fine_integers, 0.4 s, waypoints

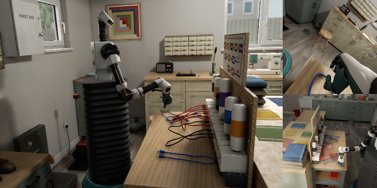R 432 -202 43, -1 0 -100, 50 86 0, 13, tips 17 27 107, 17 67 108, 7 44 74, -10 40 66, -22 39 60. Base. Camera -343 -1928 593, 31 93 -22, 95 -32 -4
43164,-20166,4319,-8188,-30243,44,1308,1735,2721,10651,1720,6685,10799,658,4372,7406,-1002,4046,6606,-2154,3919,5978,0,0,0

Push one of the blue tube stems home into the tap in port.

43064,-20281,757,-6121,-30781,-46,311,1740,3524,10408,1850,5796,10456,659,4372,7286,-999,4052,6537,-2059,3920,5861,48,12,-1
